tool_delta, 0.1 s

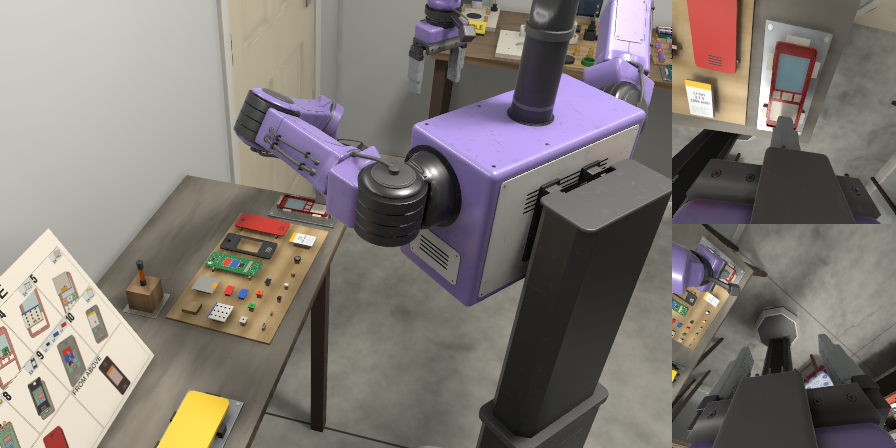R 214 605 1278, 0 100 0, 82 0 57, 94. L -9 911 1296, 0 100 0, 27 0 96, 0. Base. Camera 962, 2 61 80, 100 -3 0

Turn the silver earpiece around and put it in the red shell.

R500500500 L507474473500500500526 B500500500
